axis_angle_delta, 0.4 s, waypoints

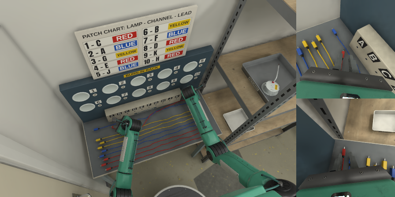R 744 -322 835, 23 -50 -84, -94 -33 -6, 23. L 703 247 837, 45 46 -76, 74 -67 4, 21. Base. Camera 211 208 2031, 45 -16 -88, -32 -95 1

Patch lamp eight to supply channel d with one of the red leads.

right position: 1.7 -1.0 -3.4; rotation: 0.37 0.23 -0.90 1.7
left position: 0.5 1.8 -3.5; rotation: 0.50 0.75 0.43 1.6
base: 0.0 0.0 0.0
